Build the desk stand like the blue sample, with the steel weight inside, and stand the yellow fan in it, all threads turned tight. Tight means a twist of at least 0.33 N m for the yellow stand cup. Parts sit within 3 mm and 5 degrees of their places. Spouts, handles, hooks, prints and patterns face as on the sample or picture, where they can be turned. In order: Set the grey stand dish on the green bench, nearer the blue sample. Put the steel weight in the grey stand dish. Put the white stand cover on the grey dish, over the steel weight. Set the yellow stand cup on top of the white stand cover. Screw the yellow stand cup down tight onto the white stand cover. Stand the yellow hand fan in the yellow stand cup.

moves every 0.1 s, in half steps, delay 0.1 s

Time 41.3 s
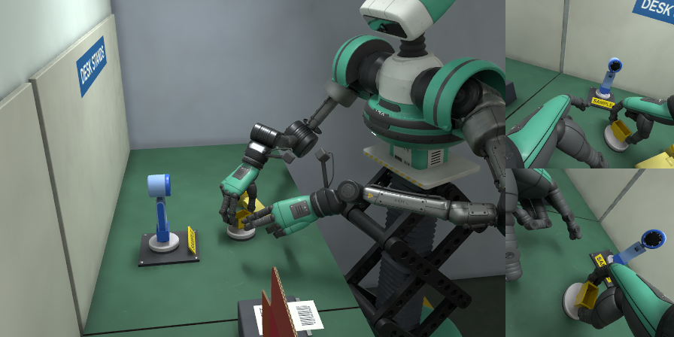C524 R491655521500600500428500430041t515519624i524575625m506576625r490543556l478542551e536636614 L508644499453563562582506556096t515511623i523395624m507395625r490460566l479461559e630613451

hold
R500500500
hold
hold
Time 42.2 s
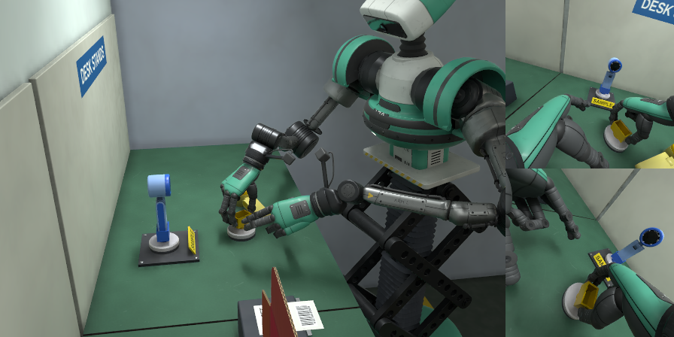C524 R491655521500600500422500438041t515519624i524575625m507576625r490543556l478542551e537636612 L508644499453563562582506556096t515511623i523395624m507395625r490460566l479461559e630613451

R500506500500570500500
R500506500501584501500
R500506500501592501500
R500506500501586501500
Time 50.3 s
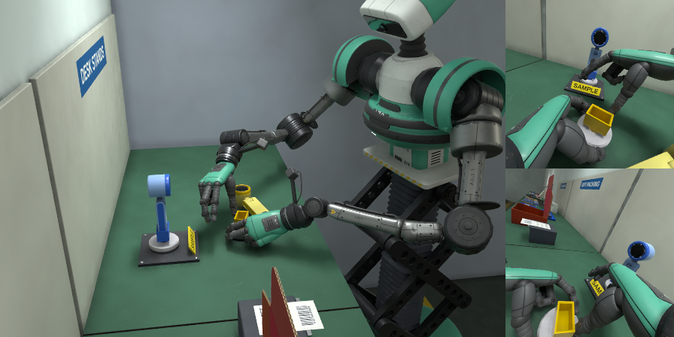C524 R484650517510591460448470420094t512493624i524601626m507601625r490541566l479539560e534634626 L492664520452563562582507557066t515495625i524415626m507414625r490457556l478458551e614634469

R543500475
R529500461t504499500 Lt500477498i498512499m500513498r500499500
R514498454t504501501
R494500453t504502501
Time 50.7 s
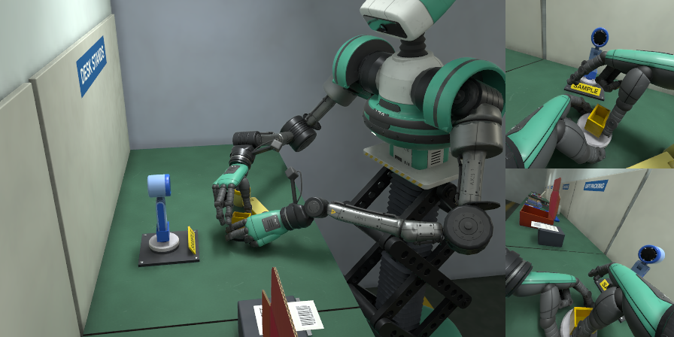C524 R490650511511591460448471420096t513487623i524601626m507601625r490541566l479539560e535635622 L492664520452563562582507557066t515495625i524415626m507414625r490457556l478458551e614634469

R477500458t503504502
R461500471t501505502
R452500488t499505502
R452500507t498505501
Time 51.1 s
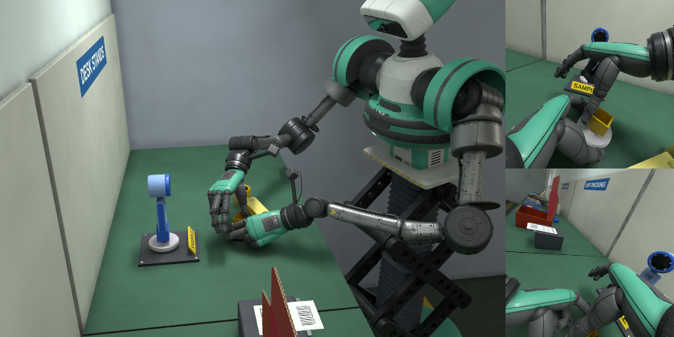C524 R485650503511591460448471420096t519490624i524601626m507601625r490541566l479539560e532632614 L492664520452563562582507557066t515495625i524415625m507414625r490457556l478458551e614634470

R458500526t497503501
R471500539t496500500
R488500545t495498500
R503502541t496497499
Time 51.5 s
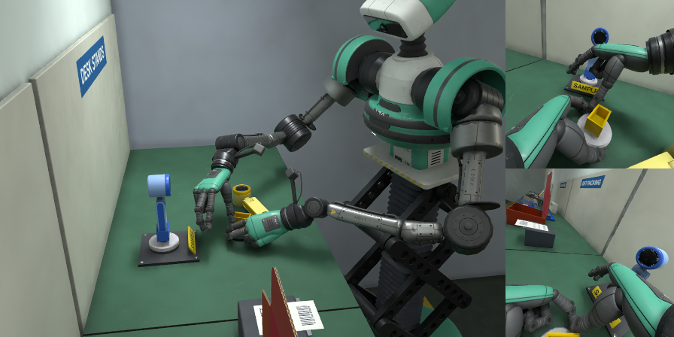C524 R477650509510591460447470420090t517496625i524601626m507601625r490541566l479539560e530631618 L492664520452563562582507557066t515495625i524415625m507414625r490457556l478458551e614634470

R513502534t497495499
R518500524t498494499
R518498516t500495499 Lt502476499
R513500507t502495499
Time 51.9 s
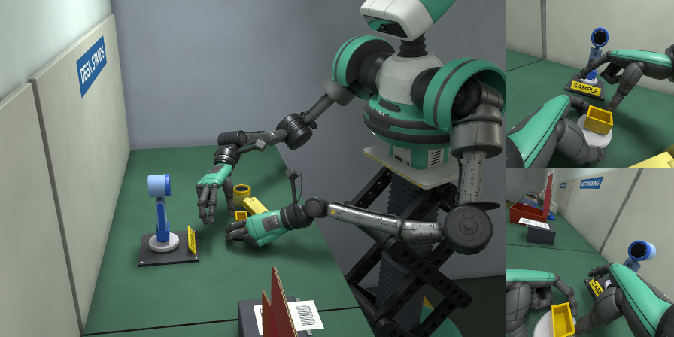C524 R480650516510591459448470420092t512494625i524601626m507601625r490541566l479539560e532633624 L492664520452563562582507557066t514495625i524415625m507414625r490457556l478458551e614634470

hold
Rt503497499
Rt503497500
R500496500t503502500i500498500m500497500
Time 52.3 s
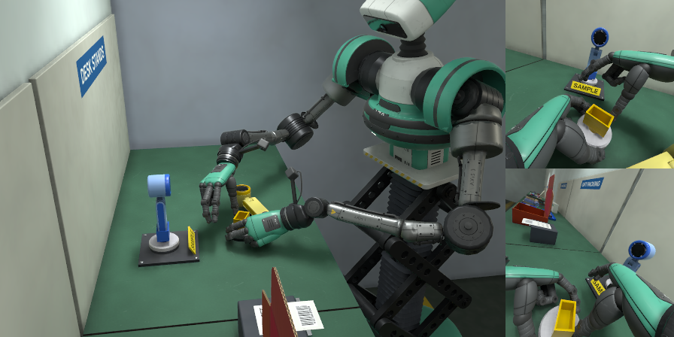C524 R481650516510591460448470420095t512491624i524601626m507601625r490541566l479539560e533633624 L492664520452563562582507557066t515495625i524415625m507414625r490457556l478458551e614634470

R498484504t502509501i500492500m500492500
R496472507501496501500t502513501i500489500m500488500
R496466507503478506500i500490500m500489500
R496470507504456510500i500497500m500495500
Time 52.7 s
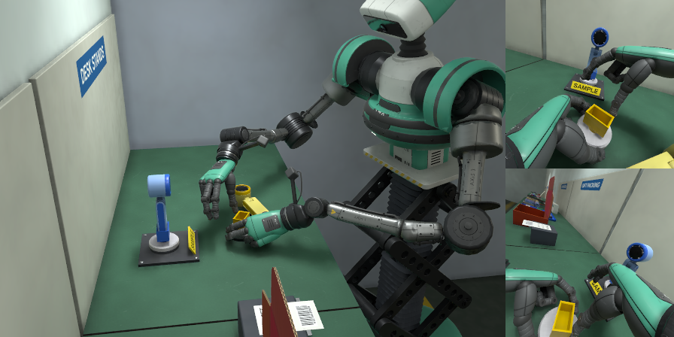C524 R480647517511591461450470418075t515502626i524591626m506591625r490541566l479539560e530631625 L492664520452563562582507557066t515495625i524415625m507414625r490457556l478458551e614634470

R497474506505440514500t500503499i500497500m500497500
R498478504507436516500t500501500i500497500m500496500r500500499
R506484503507434516500t500499500i500500499m500499500r500499500 Lt503476498i497512499
R511490503507434516500t500501500i499500500m500499500
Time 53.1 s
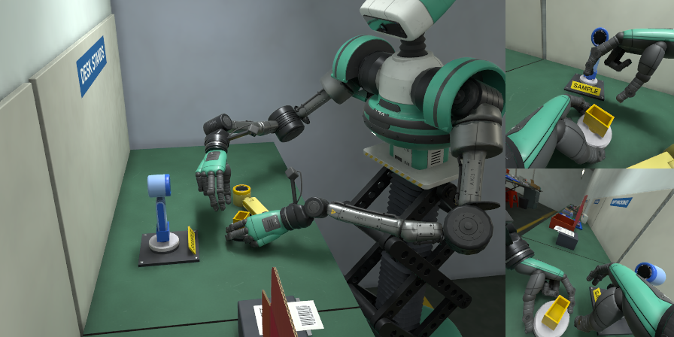C524 R480642519516594470492471405066t515505625i524587626m506586625r490541566l479539560e522622618 L492664520452563562582507557066t515495625i524415625m507414625r490457556l478458551e614634470

R516496502507434516500t500512500i499496500m500495499r500500498l500500498
R516498502507434516500t500502499i500499500m500501500r500501500l500499500
R516500502507434516500t500504500i500496500m500498500r500500499l500500499
R516502499507434516500t500495500i500502500m500503501r500500501l500500501
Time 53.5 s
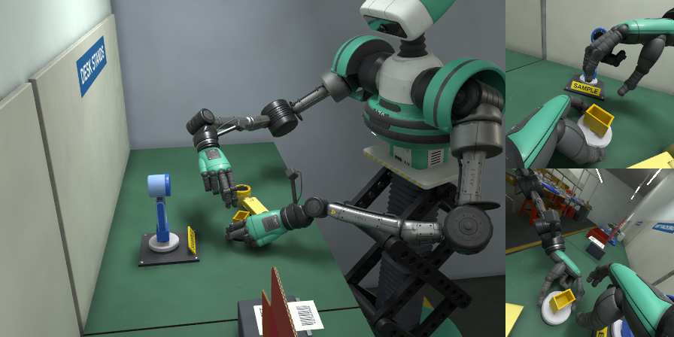C524 R484641520516597483541478411060t515510625i523586626m506585625r490540565l479539559e517614607 L492664520452563562582507557066t516495625i523415625m507414625r490457556l478458551e614635470

R517504500507434516500t500497500m500502500
R517502500507434516500
R518502502507436516500e493446446
R520502500507438516500e495446455
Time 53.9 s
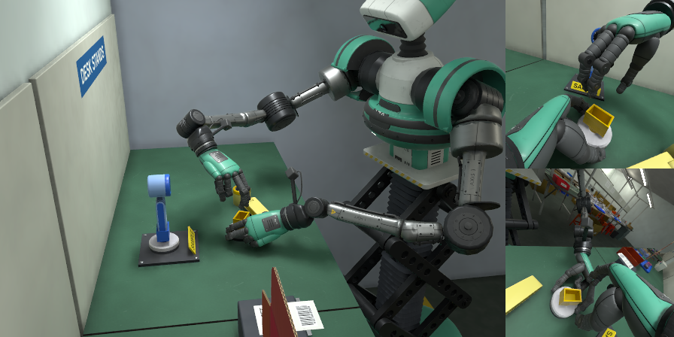C524 R487642520510599494579488440065t515507625i523587626m506587625r490540566l478539560e516604594 L492664520452563562582507557066t516495625i523415625m507414625r490457556l478458551e614635470

R518504502507448513500e499458465
R517504503504458510500e502476473
R513502502503470506500e505486482
R508500500501482504500e502490490
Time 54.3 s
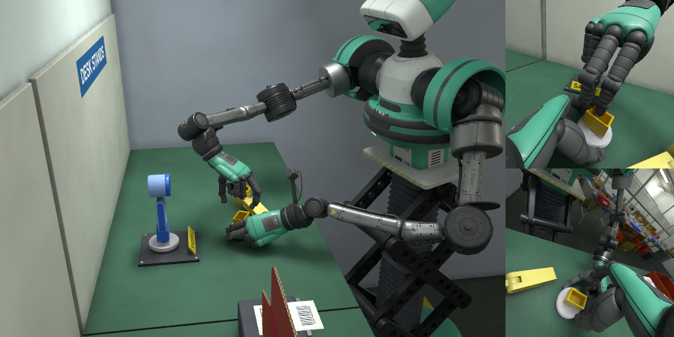C524 R491643521502600500596498472065t515507625i523587626m506587625r490540566l478539560e516598588 L492664520452563562582507557066t516495625i523415625m507414625r490457556l478458551e614634470

R506500500501492501500
Lt501476498
hold
hold
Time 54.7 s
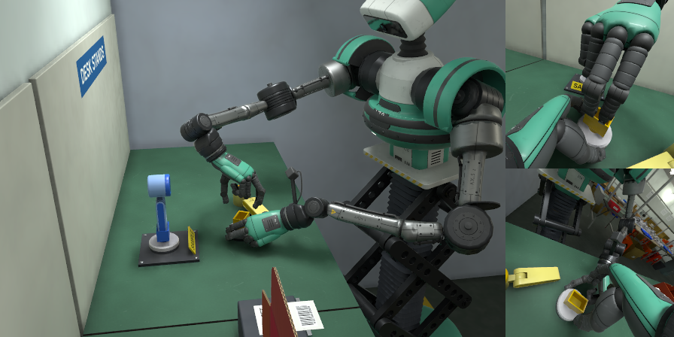C524 R492643521500600501597500477065t515507625i523587626m506587625r490540566l478539560e516597588 L492664520452563562582507557066t515495625i523415625m507414625r490457556l478458551e614634470

R500508500t500505500i500495500m500494500
R500518500500502500500t500510500i500490500m500489500
R500530500500506500500t500511500i500489500m500488500
R500538500499508501500t500501500i501500500m500499500
